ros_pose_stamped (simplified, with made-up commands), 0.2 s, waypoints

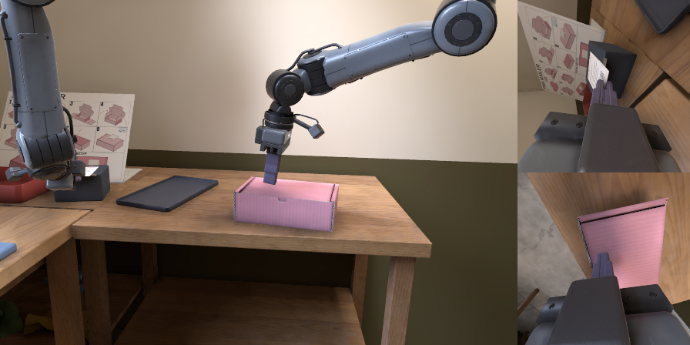R 220 79 904, 7 14 -99, 100 1 7, 0. L 161 571 880, 83 40 -39, -35 -17 -92, 4. Base. Camera -635 -127 1130, 94 26 -24, 27 -96 2
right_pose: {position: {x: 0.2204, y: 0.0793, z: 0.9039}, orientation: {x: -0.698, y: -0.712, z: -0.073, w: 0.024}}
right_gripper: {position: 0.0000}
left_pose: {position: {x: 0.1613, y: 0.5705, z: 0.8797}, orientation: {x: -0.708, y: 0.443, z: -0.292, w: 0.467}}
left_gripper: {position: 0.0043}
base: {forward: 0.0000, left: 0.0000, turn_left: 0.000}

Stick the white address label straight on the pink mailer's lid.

right_pose: {position: {x: 0.2218, y: 0.0766, z: 0.9049}, orientation: {x: -0.698, y: -0.712, z: -0.073, w: 0.024}}
left_pose: {position: {x: 0.1582, y: 0.5700, z: 0.8878}, orientation: {x: -0.710, y: 0.445, z: -0.289, w: 0.463}}
left_gripper: {position: 0.0000}
base: {forward: -0.0001, left: 0.0000, turn_left: 0.000}
